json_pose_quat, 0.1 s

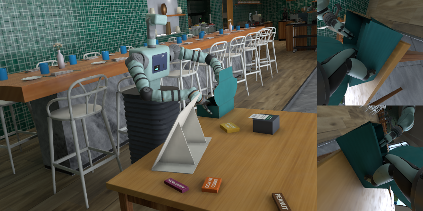R 556 -100 34, 42 14 -90, -5 99 13, 3, tips 11 33 103, 19 49 103, 3 49 104. L 548 138 30, 42 11 -90, -6 99 10, 3, tips 12 -33 103, 19 -49 103, 4 -49 104. Base. Camera 1487 -1825 642, -60 76 -26, 80 60 -10
{"right": {"position": [0.556, -0.100, 0.034], "rotation": [0.215, -0.010, 0.974, 0.068], "gripper": 0.003, "thumb": [0.011, 0.033, 0.103], "index": [0.019, 0.049, 0.103], "middle": [0.003, 0.049, 0.104]}, "left": {"position": [0.548, 0.138, 0.030], "rotation": [0.216, -0.021, 0.975, 0.053], "gripper": 0.003, "thumb": [0.012, -0.033, 0.103], "index": [0.019, -0.049, 0.103], "middle": [0.004, -0.049, 0.104]}, "base": [0.000, 0.000, 0.000]}

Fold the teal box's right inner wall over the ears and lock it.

{"right": {"position": [0.556, -0.097, 0.028], "rotation": [0.213, 0.001, 0.977, -0.003], "gripper": 0.000, "thumb": [0.017, 0.063, 0.085], "index": [0.017, 0.033, 0.096], "middle": [0.004, 0.040, 0.098]}, "left": {"position": [0.549, 0.140, 0.024], "rotation": [0.215, -0.022, 0.975, 0.054], "gripper": 0.000, "thumb": [0.021, -0.064, 0.086], "index": [0.016, -0.030, 0.093], "middle": [0.004, -0.039, 0.099]}}
